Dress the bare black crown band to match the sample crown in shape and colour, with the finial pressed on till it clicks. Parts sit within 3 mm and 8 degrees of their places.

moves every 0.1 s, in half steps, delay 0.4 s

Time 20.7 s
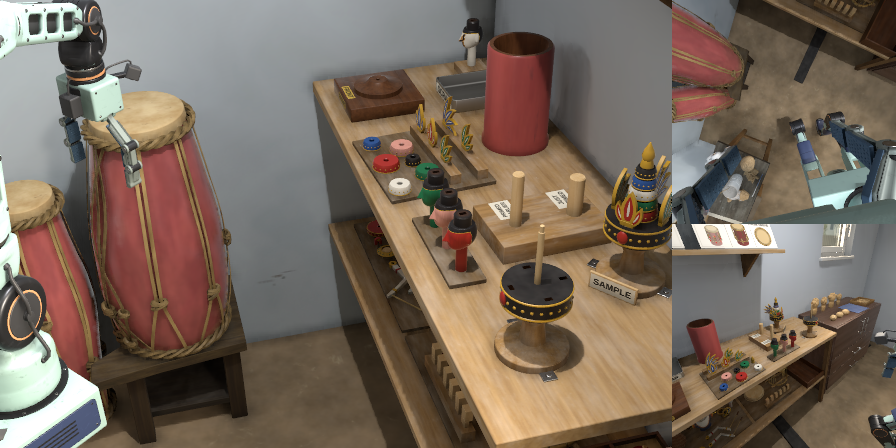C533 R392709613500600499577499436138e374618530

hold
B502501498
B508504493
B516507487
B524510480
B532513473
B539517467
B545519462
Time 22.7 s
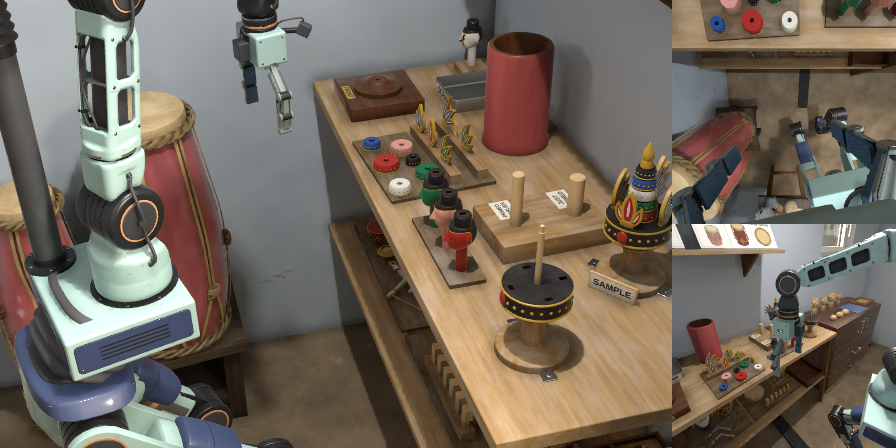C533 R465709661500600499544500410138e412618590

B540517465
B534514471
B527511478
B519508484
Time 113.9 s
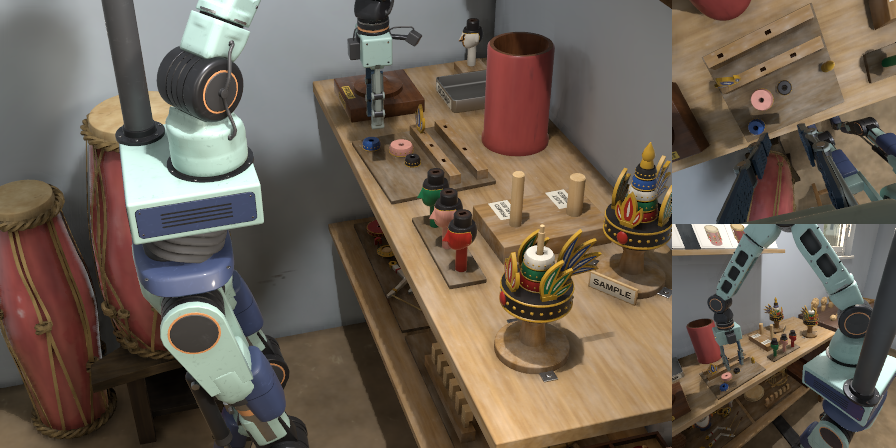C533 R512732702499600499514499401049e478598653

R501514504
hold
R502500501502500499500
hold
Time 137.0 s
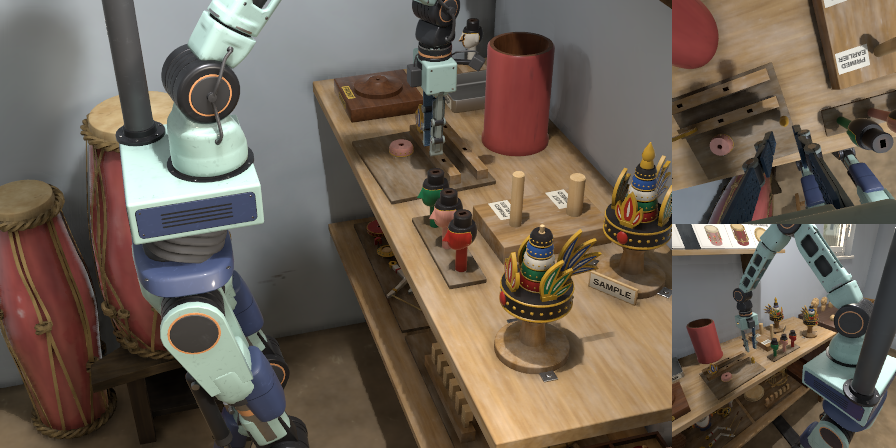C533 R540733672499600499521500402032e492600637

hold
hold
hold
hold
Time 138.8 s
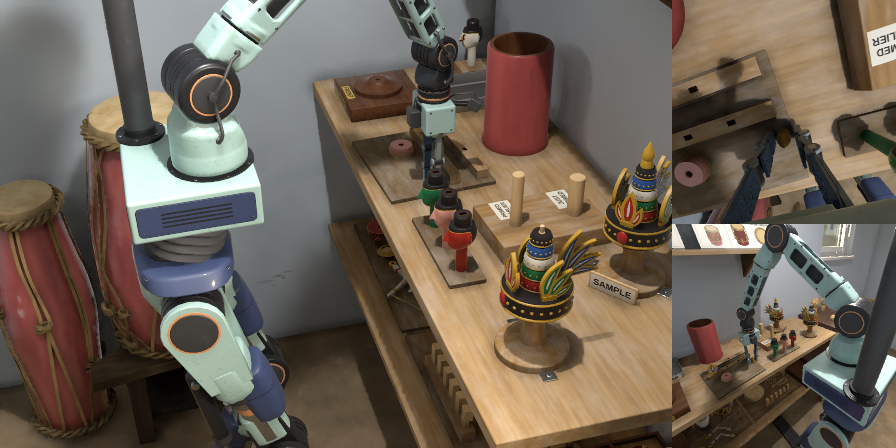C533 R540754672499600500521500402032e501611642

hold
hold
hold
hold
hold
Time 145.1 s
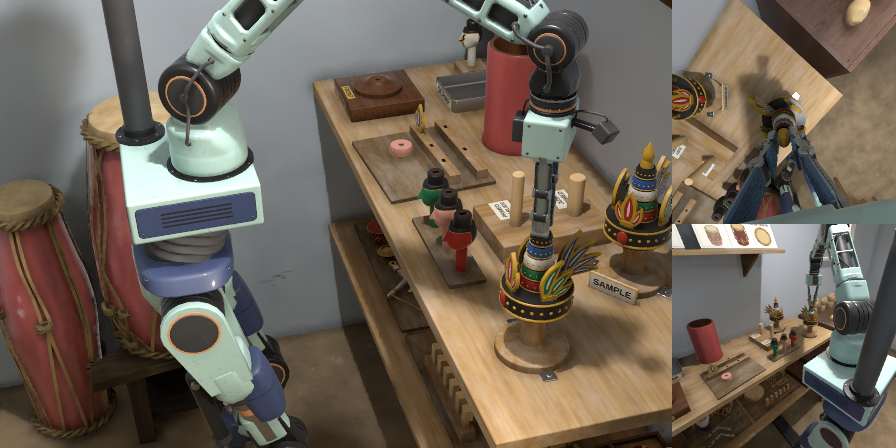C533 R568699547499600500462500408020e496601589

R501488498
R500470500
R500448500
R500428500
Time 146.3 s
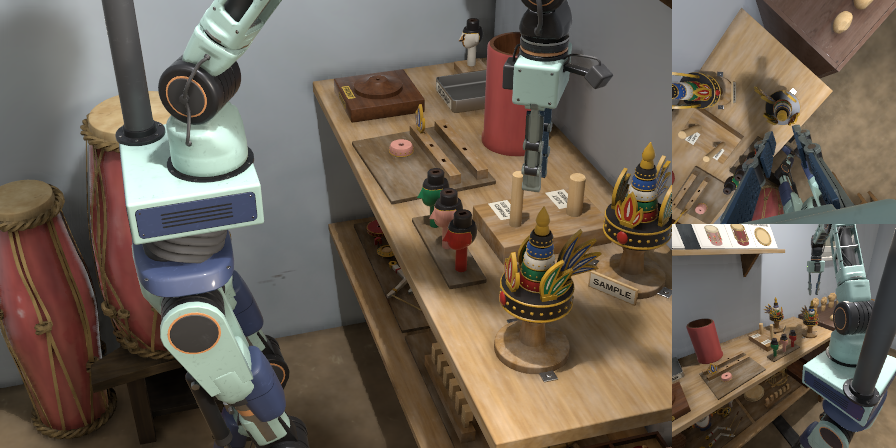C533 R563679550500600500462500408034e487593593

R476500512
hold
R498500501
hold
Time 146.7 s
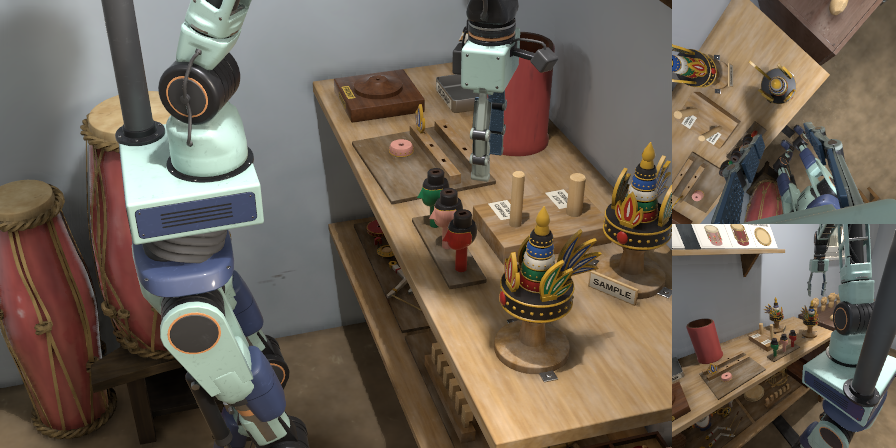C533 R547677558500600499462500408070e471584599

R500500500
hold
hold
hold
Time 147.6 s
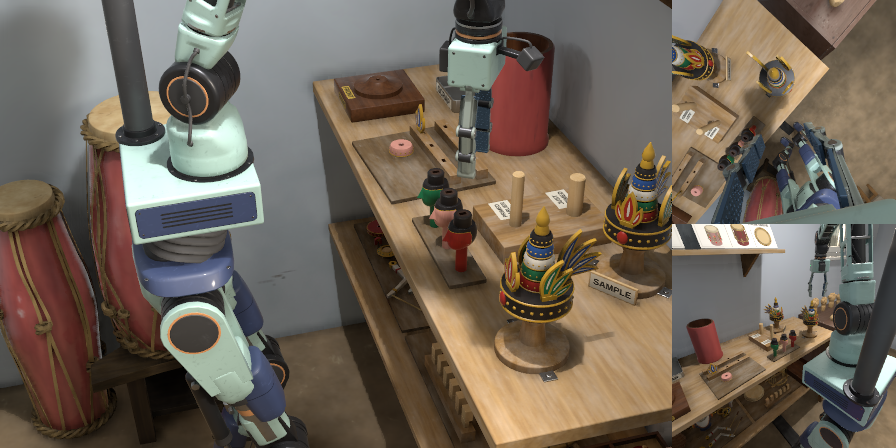C533 R544677560499600500462500408070e469583600

done
